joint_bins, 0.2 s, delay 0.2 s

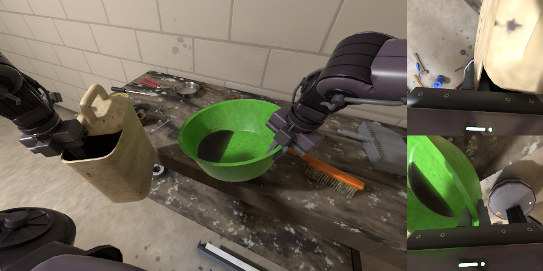R joints 133 15 -122 97 -52 36 24, 497 4 1048, 6 19 -98, -44 -87 -20, 10. L joints 50 135 -44 131 -74 31 -43, 256 466 1039, 12 -5 -99, 54 -83 11, 3. Torso joints 694. Head 26 43. Camera 129 39 1410, 66 32 -68, 44 -90 0

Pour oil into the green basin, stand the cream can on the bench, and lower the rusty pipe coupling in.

117 124 128 110 133 124 134 0 104 117 154 111 132 128 127 0 128 128 128
